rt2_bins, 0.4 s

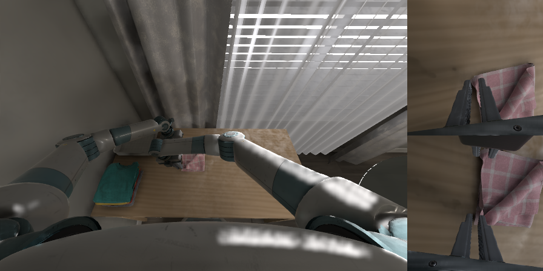R 456 149 795, 4 -25 -97, -1 -97 25, 12. L 585 150 794, -3 -28 -96, 1 -96 28, 15. Base. Head 0 54. Camera 129 3 1592, 58 0 -82, 0 -100 0

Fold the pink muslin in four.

0 126 132 142 145 128 128 223 128 133 141 142 128 126 223 128 128 128 128 128
